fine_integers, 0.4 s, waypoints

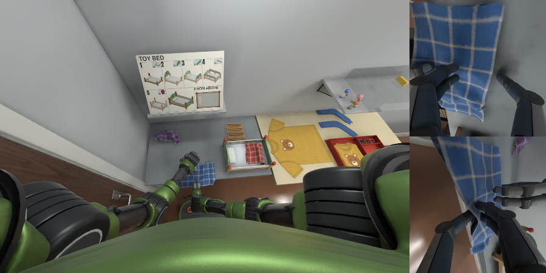R 297 42 15, 82 4 -57, 57 -3 82, 0, tips 0 -8 146, 12 4 148, -12 5 148. L 409 56 24, -18 0 -98, 98 1 -18, 66, tips 0 42 145, 12 -41 147, -12 -41 147. Base. Camera 96 -3 1064, 47 -3 -88, -6 -100 0
29698,4179,1523,16655,16460,9065,0,0,-764,14642,1151,366,14806,-1151,461,14781,40900,5613,2406,-21136,-21463,1931,6641,0,4243,14532,1151,-4120,14668,-1152,-4096,14669,0,0,0

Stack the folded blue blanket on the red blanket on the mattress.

29702,4171,1519,16658,16462,9062,0,0,1169,13667,1152,-1249,14033,-1151,-1155,13986,40745,5652,2365,-20971,-21203,2281,4634,0,2857,14439,1151,-2880,14575,-1151,-2856,14576,3,-2,0
